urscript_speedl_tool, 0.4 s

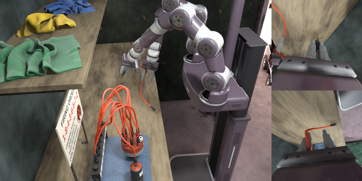R 20 834 1273, -28 93 -25, 93 19 -32, 40. L -110 696 1156, -47 83 29, -88 -41 -24, 14. Base. Camera 1831, -3 58 81, 100 6 0

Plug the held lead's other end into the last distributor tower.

speedl(in_tool([0.102, -0.009, 0.045, -0.10, -0.42, 0.53]), a=5) # right
rq_move(37) # right
speedl(in_tool([-0.003, 0.000, -0.001, 0.00, 0.00, 0.00]), a=5) # left
rq_move(254) # left
set_base([0.000, 0.000, 0.000])
